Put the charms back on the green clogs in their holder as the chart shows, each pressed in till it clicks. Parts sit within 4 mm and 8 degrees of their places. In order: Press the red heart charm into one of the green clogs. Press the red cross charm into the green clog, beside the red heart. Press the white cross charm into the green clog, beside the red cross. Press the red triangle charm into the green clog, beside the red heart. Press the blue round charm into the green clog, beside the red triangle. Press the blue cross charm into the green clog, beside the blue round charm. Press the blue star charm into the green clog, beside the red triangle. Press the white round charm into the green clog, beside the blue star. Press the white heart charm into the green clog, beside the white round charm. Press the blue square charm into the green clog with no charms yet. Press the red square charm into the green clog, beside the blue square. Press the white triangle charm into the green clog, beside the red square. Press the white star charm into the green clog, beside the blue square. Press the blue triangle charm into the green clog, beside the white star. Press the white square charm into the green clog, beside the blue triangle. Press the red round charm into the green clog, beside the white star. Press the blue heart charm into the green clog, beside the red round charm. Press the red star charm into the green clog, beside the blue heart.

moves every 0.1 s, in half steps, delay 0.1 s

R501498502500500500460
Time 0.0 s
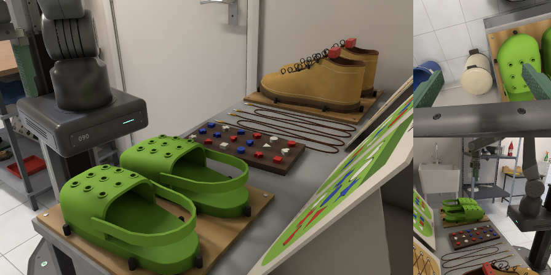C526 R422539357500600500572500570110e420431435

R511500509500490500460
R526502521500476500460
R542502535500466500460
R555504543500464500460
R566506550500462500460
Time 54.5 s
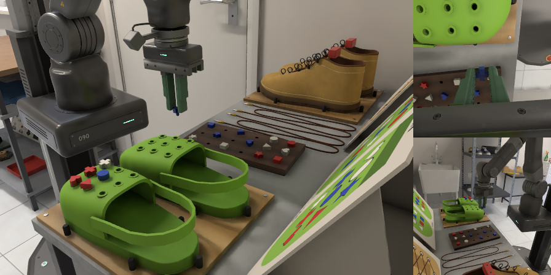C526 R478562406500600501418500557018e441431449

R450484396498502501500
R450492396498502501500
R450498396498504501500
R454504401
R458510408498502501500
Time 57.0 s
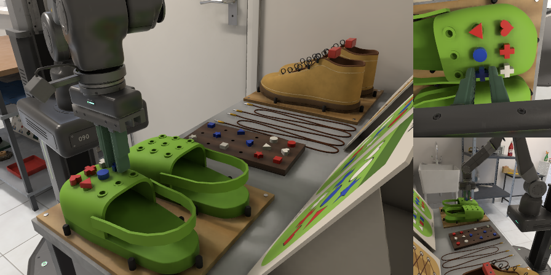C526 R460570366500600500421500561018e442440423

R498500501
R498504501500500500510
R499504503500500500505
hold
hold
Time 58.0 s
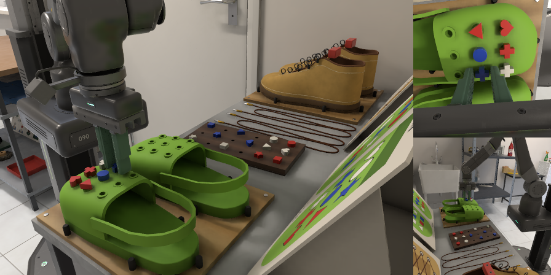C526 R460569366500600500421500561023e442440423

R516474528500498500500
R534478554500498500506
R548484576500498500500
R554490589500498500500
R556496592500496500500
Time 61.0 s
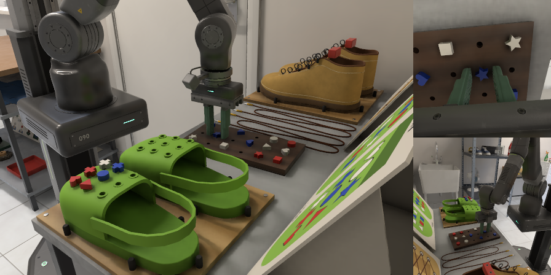C526 R501589430499600500416500555029e473445454

hold
hold
hold
hold
hold
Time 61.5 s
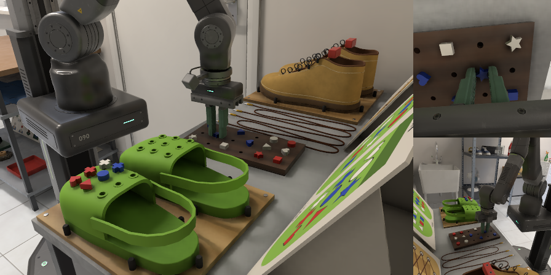C526 R501589430500600499416500555017e473445454

R498496501
R498486501
R497470499
R493452490
R486438478
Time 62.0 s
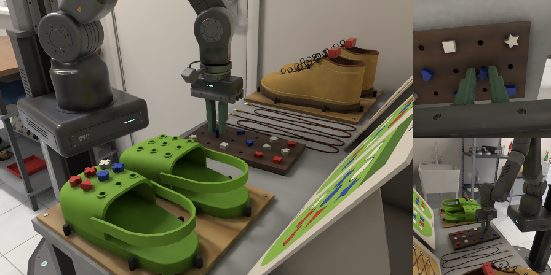C526 R501583429500600499416501554017e468442455

R476432456501502502500
R465434437
R456446423500502500500
R453456418500502500500
R454464416500502500500
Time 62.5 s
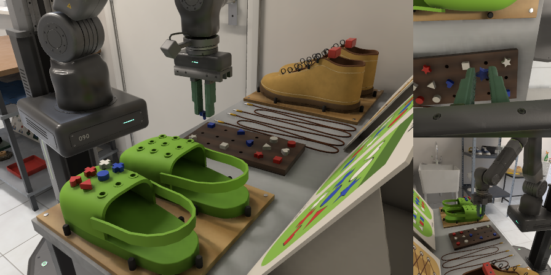C526 R492567412500600500417500556017e451434450

R453470414
R451476412498502501500
R450480411498504501500
R451484408
R451488408
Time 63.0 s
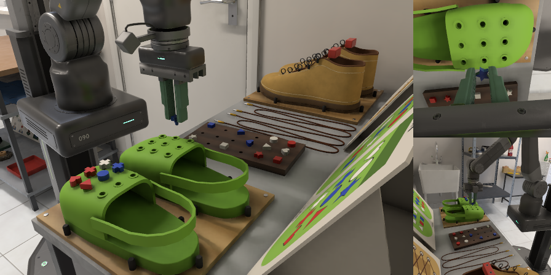C526 R479561389500600500418500558017e444434441

R450492411500502500500
R450494411
R450498411498502501500
R450502411498502501500
R453506414
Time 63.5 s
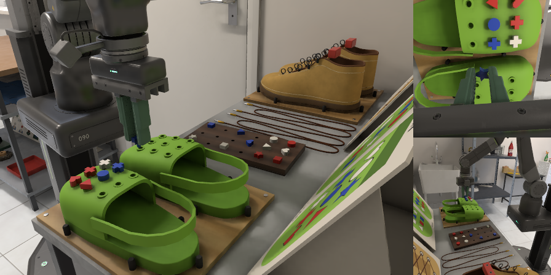C526 R466560364500600501419500559017e441438427

R457508421498502501500
R465512437498504501500
R476512456
R487508477
R494502494499500498500
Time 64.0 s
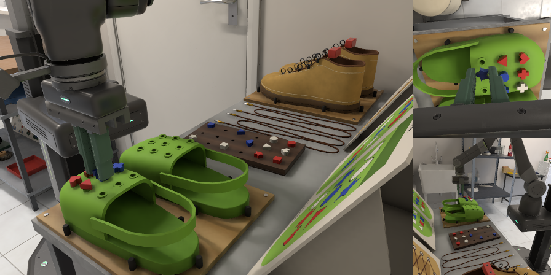C526 R458563349500600501420500560017e440443416

hold
hold
R502514503
R502528503
R502530503
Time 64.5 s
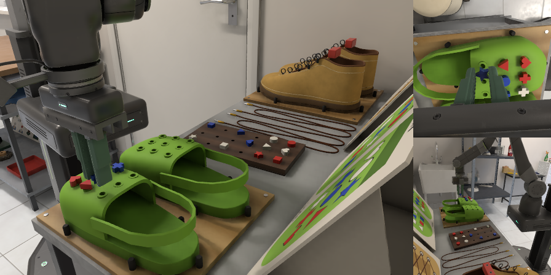C526 R458566349501600500420500560017e441444415

R499524503
R499522503
R499520503
hold
hold
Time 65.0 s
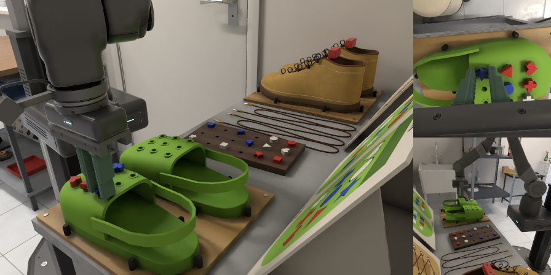C526 R458569349501600500420501560017e442446413

R499502503
R499492503
R499490503
hold
hold
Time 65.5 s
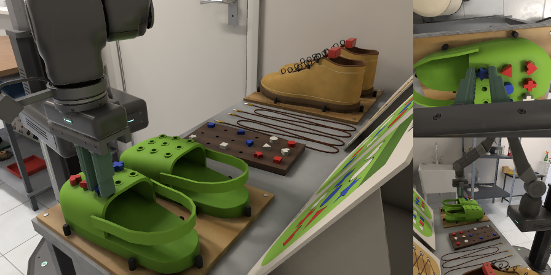C526 R458569349501600500420501560017e442445414

hold
R499500503
R499504503500500500510
R501504502500500500505
hold
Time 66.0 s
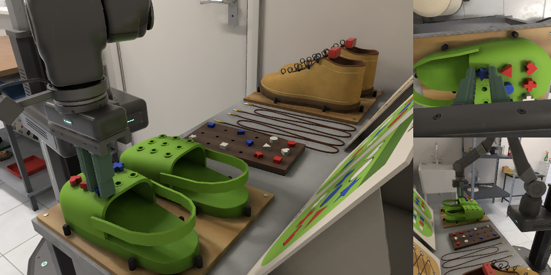C526 R458569349501600500420501560017e442446413

hold
R498498501
hold
R499496503
R499488503
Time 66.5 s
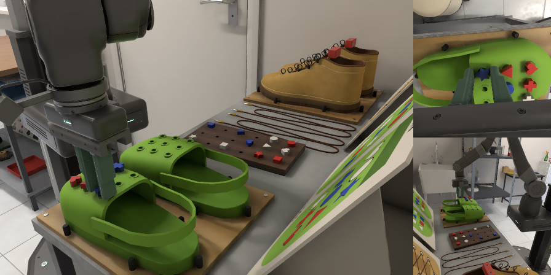C526 R458569349501600500420501560022e442446413

R503478508
R524476525
R547480546500498500506
R565488565
R574492576500498500500
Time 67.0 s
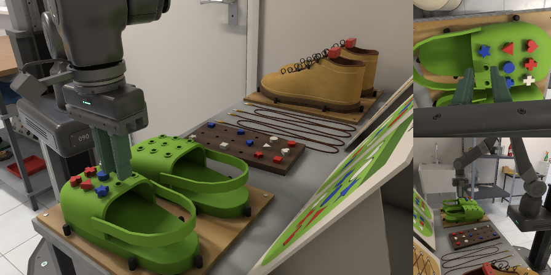C526 R467565357501600500420501560022e444442421

R579496580500498500500
R579498580500498500500
R579500580
R579504580502498499500
R578506578
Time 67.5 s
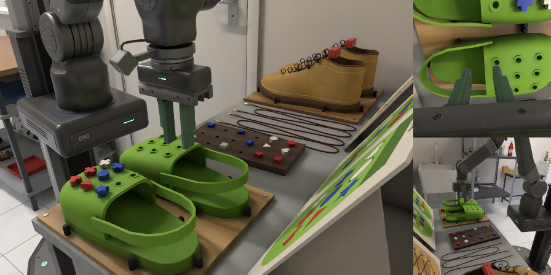C526 R489565378500600500419500558028e453440433

R578508578500498500500
R578510578500498500500
R578514578
R578516578502498499500
R578518578
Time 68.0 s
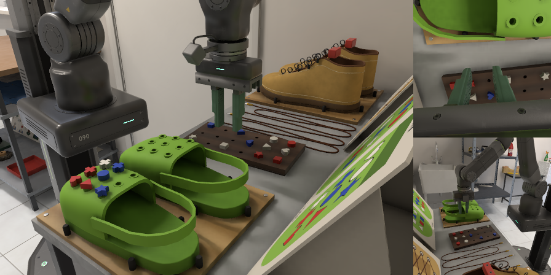C526 R510568399500600500418500557028e463442442

R577522576502498499500
R573528574
R569536567500498500500
R560540561
R543542543501498497500
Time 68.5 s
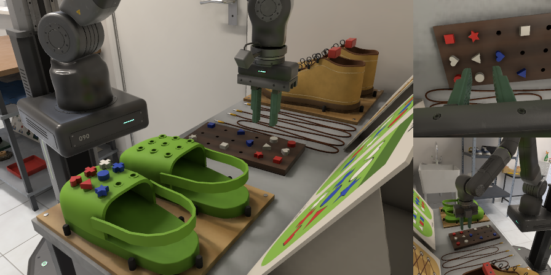C526 R530577418499600500417499556028e477449450

R525540527501496497500
R511524512
hold
hold
hold
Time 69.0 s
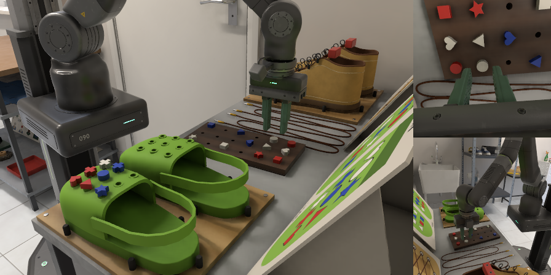C526 R533583422500600500416500554028e482453451

hold
hold
R496498498
hold
R496498498
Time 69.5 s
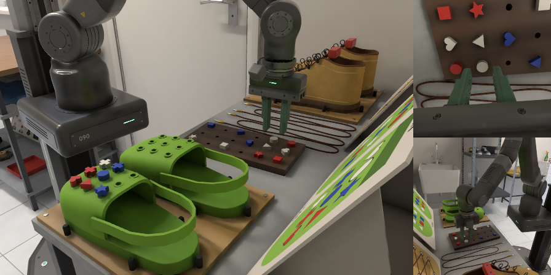C526 R533583421500600500416500554028e482453451

hold
hold
hold
R497516499
R497530499
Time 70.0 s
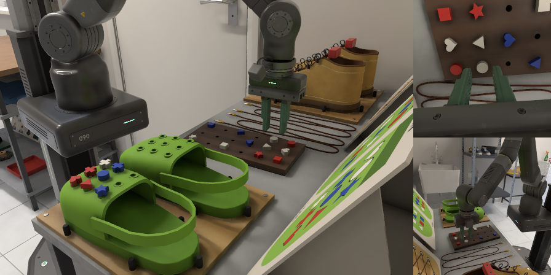C526 R533584421500600500416500554028e483453451

R498530501
R498518501
R498508501
hold
R497498499
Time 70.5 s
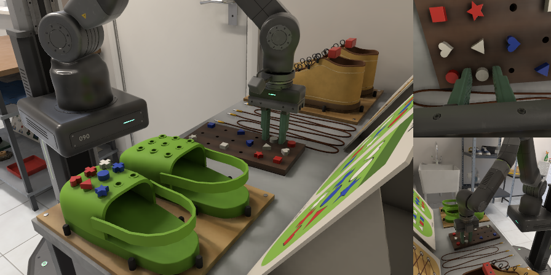C526 R533589421500600500416500554028e485456450

R497498499500500500471
hold
hold
hold
R498496501
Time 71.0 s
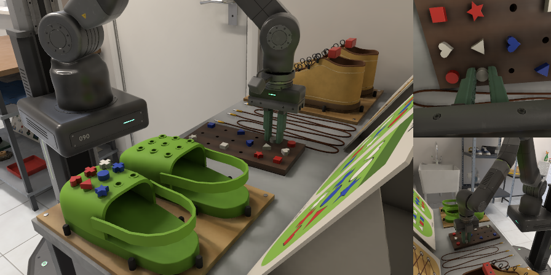C526 R533589421500600500416500554016e485456450

R498484501
R496470498
R486450490500502500500
R474438479
R457434461500502500500
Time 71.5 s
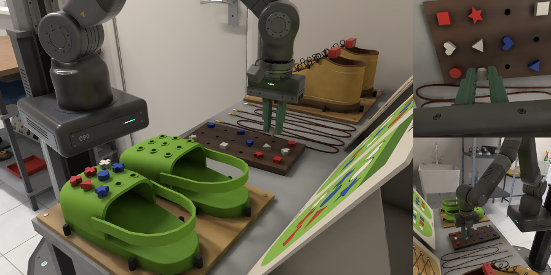C526 R531579419500600500416500555016e479450450

R441440448500502500500
R429448437500502500500
R426456432500502500500
R423466431
R423472431498502501500
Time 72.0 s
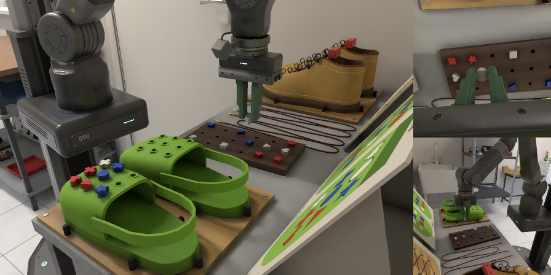C526 R513566402500600501417500556016e463441444

R422478429
R421480428498502501500
R421484428500502500500
R421484428500502500500
R421488428498502501500
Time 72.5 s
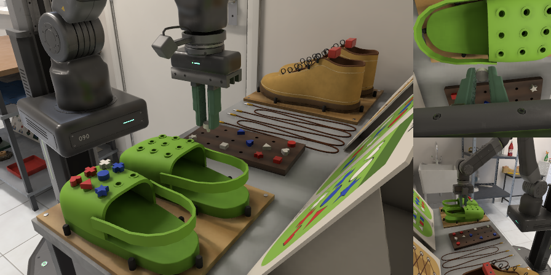C526 R492561383500600501418500558016e452438436

R421492428498502501500
R421496428
R422498429498502501500
R426502432498504501500
R429504437
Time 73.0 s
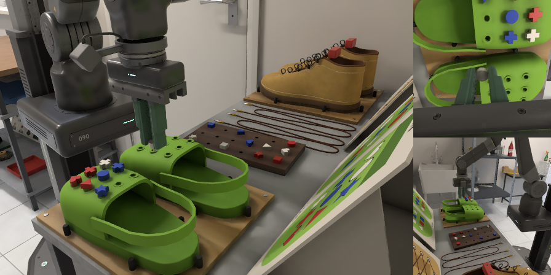C526 R471561363500600500420500560016e444440426

R444506448
R460508464500502500500
R478506481
hold
hold
